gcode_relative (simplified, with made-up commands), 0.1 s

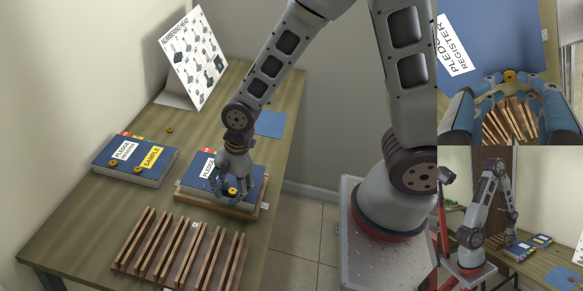R 650 41 81, 3 6 -100, -95 31 -1, 22, tips 18 -19 146, 18 19 147, -18 18 147, -18 -19 146. Base. Camera 548 630 747, 18 -74 -65, -96 -27 5

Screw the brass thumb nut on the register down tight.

G91 G1 X1.0 Y0.2 Z0.4 A0.1 B0.0 C-2.1 S6.7
M100 (thumb) 0.0 -5.4 0.2
M100 (index) 0.0 1.5 -0.7
M100 (middle) 0.0 -3.0 0.1
M100 (ring) 0.0 3.0 0.1
